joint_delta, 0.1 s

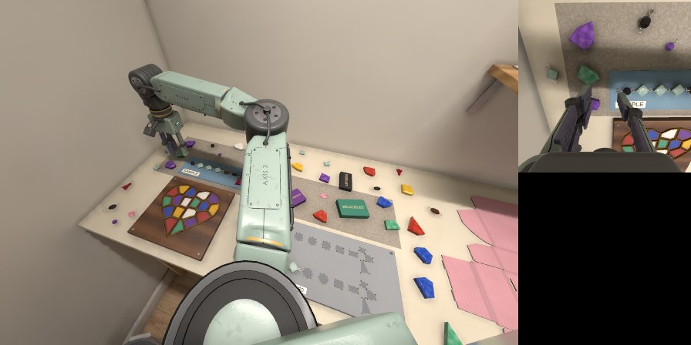R joints 22 101 -88 77 -79 95 -93, 792 180 844, -1 0 -100, -51 -86 0, 42. Torso joints 564. Base. Head -11 49. Camera 233 -15 1292, 65 -13 -75, -20 -98 0

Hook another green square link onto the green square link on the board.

R394490485337473505322500 B500500500
